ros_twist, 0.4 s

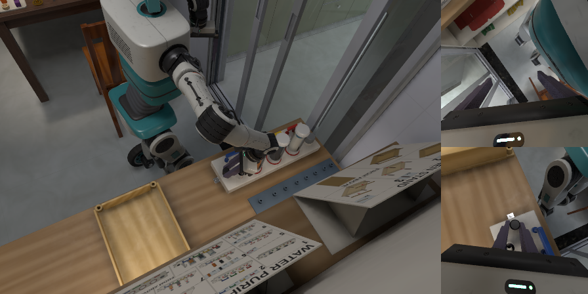R 75 -494 62, -35 29 -89, 61 79 2, 27. L 240 -37 228, 1 -1 -100, -84 54 -1, 128. Base. Camera -365 -873 1164, 37 37 -85, 80 -60 9

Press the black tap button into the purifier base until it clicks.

right_twist: {linear: {x: -0.001, y: -0.001, z: 0.027}, angular: {x: 0.00, y: 0.00, z: 0.00}}
right_gripper: {position: 0.000}
left_twist: {linear: {x: 0.000, y: 0.000, z: 0.000}, angular: {x: 0.00, y: 0.00, z: 0.00}}
left_gripper: {position: 0.128}
cmd_vel: {linear: {x: 0.000, y: 0.000}, angular: {z: 0.000}}
